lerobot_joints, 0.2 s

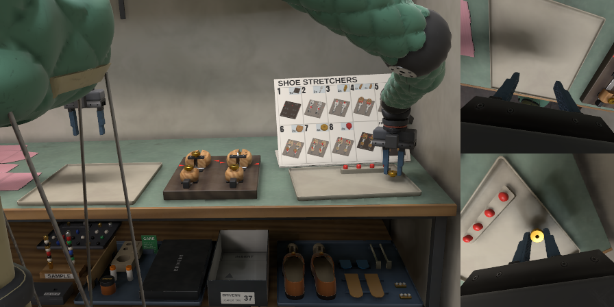R joints 50 43 -66 57 68 -70 18, 874 -526 37, 0 0 -100, -12 -99 0, 26. L joints 46 60 -72 114 62 -79 70, 627 325 173, 0 0 -100, 30 -95 0, 70. Torso joints 945. Base. Camera -509 -623 507, 88 38 -29, 38 -92 -5
{"right_j1.pos": 49.7, "right_j2.pos": 42.7, "right_j3.pos": -65.9, "right_j4.pos": 56.5, "right_j5.pos": 68.2, "right_j6.pos": -69.9, "right_j7.pos": 18.1, "right_grip.pos": 23, "left_j1.pos": 46.3, "left_j2.pos": 60.1, "left_j3.pos": -72.3, "left_j4.pos": 113.6, "left_j5.pos": 62.1, "left_j6.pos": -79.1, "left_j7.pos": 70.3, "left_grip.pos": 64, "t1.pos": 945.0, "forward.pos": 0.0, "left.pos": 0.0, "turn_left.pos": 0.0}

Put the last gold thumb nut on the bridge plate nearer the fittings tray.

{"right_j1.pos": 51.8, "right_j2.pos": 45.6, "right_j3.pos": -67.6, "right_j4.pos": 62.7, "right_j5.pos": 69.3, "right_j6.pos": -72.4, "right_j7.pos": 12.9, "right_grip.pos": 0, "left_j1.pos": 46.3, "left_j2.pos": 60.2, "left_j3.pos": -72.3, "left_j4.pos": 113.8, "left_j5.pos": 62.1, "left_j6.pos": -79.1, "left_j7.pos": 70.3, "left_grip.pos": 64, "t1.pos": 944.5, "forward.pos": 0.0, "left.pos": 0.0, "turn_left.pos": 0.0}
